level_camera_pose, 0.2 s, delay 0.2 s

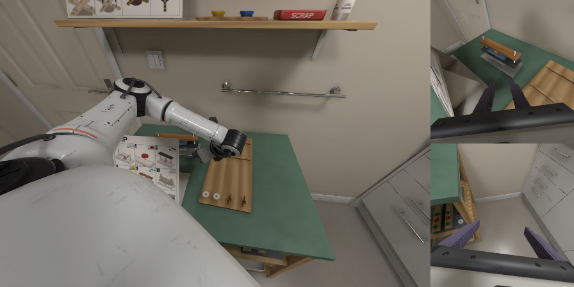R 483 586 -81, 38 71 60, 85 0 -53, 128. L -69 451 441, -47 70 53, 75 0 66, 40. Base. Head 42 42. Camera 1375, 0 67 74, 100 0 0
R621646230538571560585500447128 L483613360453570553575500566040 B500500500 E500500

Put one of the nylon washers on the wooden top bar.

L492618345471572563591500542040
